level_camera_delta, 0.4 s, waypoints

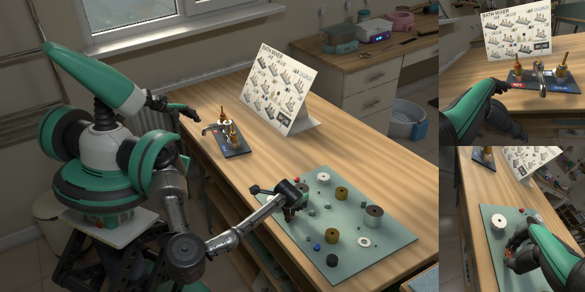R 140 901 846, 0 100 0, 33 0 94, 16, tips 16 29 124, 24 59 126, 6 60 126, -10 40 62, -21 39 56. L -218 854 1362, 36 89 -29, -70 5 -72, 96, tips 15 12 123, 21 -106 124, 4 -106 125, -13 -107 122, -28 -104 102. Base. Camera 927, -6 58 81, 100 10 0

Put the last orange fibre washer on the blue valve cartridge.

R500490500500500500485t501507498i499497498m500496498r500501497l500501498 L500500500 B500500500
